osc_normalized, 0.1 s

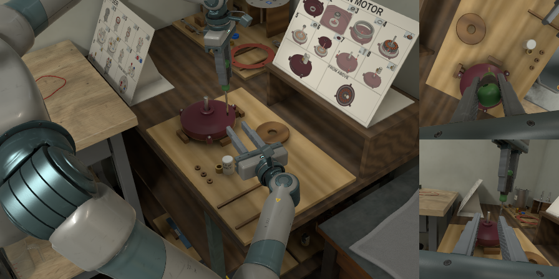R 601 63 201, 16 99 0, 99 -16 -1, 34. L 675 226 256, 3 -4 -100, -80 -60 0, 33. Base. Camera 50 -782 1055, 36 66 -66, 84 -54 -8

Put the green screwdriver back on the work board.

[0.012, 0.052, -0.003, 0.000, 0.000, 0.000, 0.47, -0.071, -0.080, 0.018, -0.006, 0.001, 0.254, 0.99, 0.000, 0.000, 0.000]
